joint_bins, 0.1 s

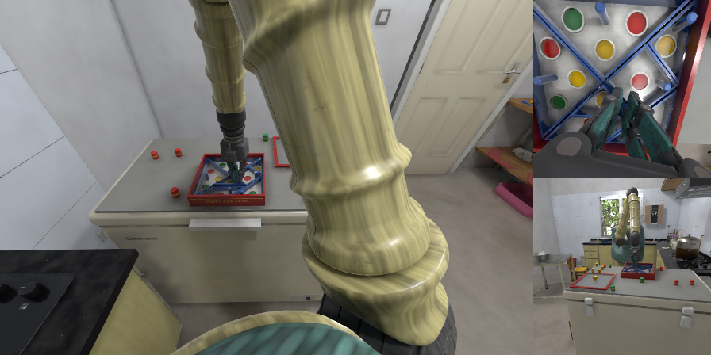R joints 153 -2 -20 121 20 -35 22, 603 -367 920, 1 0 -100, -82 -57 -1, 11. Torso joints 528. Base. Head -43 40. Camera 113 -58 1386, 56 -52 -64, -68 -74 0

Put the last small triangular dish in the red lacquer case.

127 128 128 128 128 129 128 0 128 128 128 128 128 128
